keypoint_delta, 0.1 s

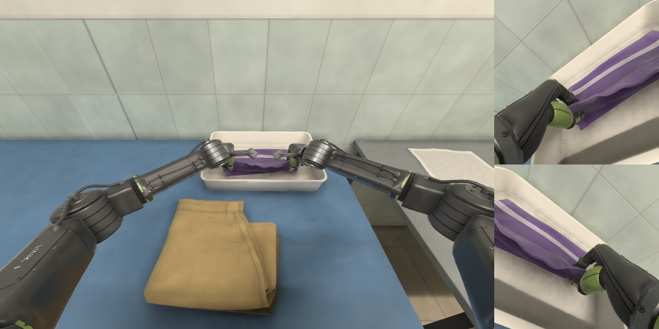R 163 504 550, -5 98 20, 0 -20 98, 5, tips 15 36 124, 22 55 127, 6 57 126, -13 49 121, -28 49 109. L -62 503 552, 5 98 20, 1 20 -98, 1, tips 17 -38 124, 22 -55 127, 5 -53 126, -13 -47 121, -28 -49 110. Base. Head 0 42. Camera 1328, 0 67 74, 100 0 0

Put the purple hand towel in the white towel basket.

R500507501501499493501503484t506542477i496472486m499486493r502496499l500500500 L500507500499499495499502487t504460477i497528486m500512493r500500500l500500500 B500500500 E500499
